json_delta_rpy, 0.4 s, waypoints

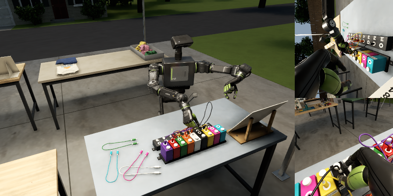R 753 4 137, 29 62 -73, 90 -43 -1, 1, tips 15 36 124, 16 59 125, 6 45 63, -10 43 56, -22 42 51. L 630 243 277, 71 -9 -70, 13 99 0, 13, tips 15 -27 124, 15 -67 125, 6 -44 74, -10 -40 66, -22 -39 60. Base. Camera 1755 -349 935, -87 3 -49, 5 100 -4

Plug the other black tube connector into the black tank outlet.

{"right": {"position": {"x": 4.0, "y": -0.5, "z": 0.2}, "rotation": {"roll": -0.3, "pitch": 0.5, "yaw": 0.3}, "grip": 0.00, "thumb": {"thumb_x": 0.3, "thumb_y": 6.2, "thumb_z": -1.0}, "index": {"index_x": 0.5, "index_y": -6.4, "index_z": -2.1}, "middle": {"middle_x": 0.0, "middle_y": -1.0, "middle_z": 1.1}, "ring": {"ring_x": -0.2, "ring_y": 0.0, "ring_z": 0.4}, "little": {"little_x": 0.8, "little_y": 0.0, "little_z": 0.8}}, "left": {"position": {"x": 0.9, "y": 0.1, "z": -0.7}, "rotation": {"roll": 0.0, "pitch": -0.1, "yaw": 0.0}, "thumb": {"thumb_x": 0.1, "thumb_y": -0.1, "thumb_z": 0.0}, "index": {"index_x": -0.5, "index_y": -0.4, "index_z": -0.2}, "middle": {"middle_x": -0.1, "middle_y": -0.4, "middle_z": -0.3}, "ring": {"ring_x": 0.0, "ring_y": 0.0, "ring_z": 0.1}, "little": {"little_x": 0.4, "little_y": -0.1, "little_z": -0.6}}, "base": {"forward": 0.0, "left": 0.3, "turn_left": 0.0}}
